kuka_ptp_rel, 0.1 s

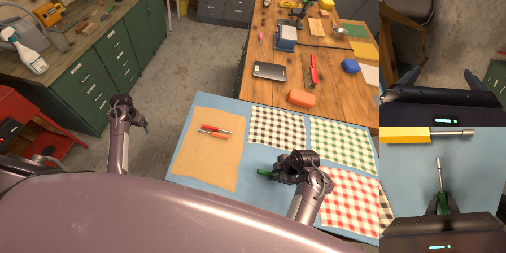R joints -6 -4 25 99 -43 -92 -73, 390 -307 898, 0 0 -100, -100 -1 0, 24. L joints 3 1 25 94 -2 -96 -23, 433 386 928, 0 0 -100, 0 100 0, 110. Torso joints 916. Base. Camera 120 19 1611, 50 14 -86, 27 -96 0

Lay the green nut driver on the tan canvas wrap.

R: PTP_REL {A1 0.95, A2 -2.54, A3 1.75, A4 2.93, A5 -0.84, A6 -3.57, A7 -1.29}
R: GRIP(0.1)
L: PTP_REL {A1 0.03, A2 -0.01, A3 0.08, A4 -0.06, A5 -0.02, A6 0.03, A7 -0.06}
